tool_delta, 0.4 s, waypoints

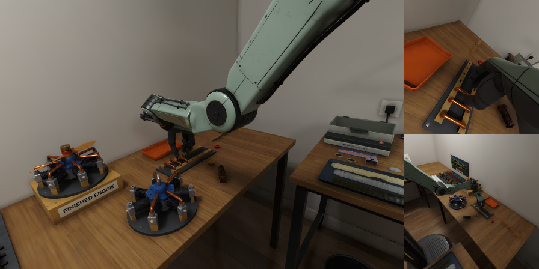R -112 412 826, 0 100 0, 66 0 75, 32, tips 20 31 149, 31 81 150, 8 82 149, -13 48 80. Base. Camera 475, -2 38 93, 100 5 0

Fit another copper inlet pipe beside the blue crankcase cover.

R500500519500500500487t500507500i500493500m500495500r500500500 B500500500
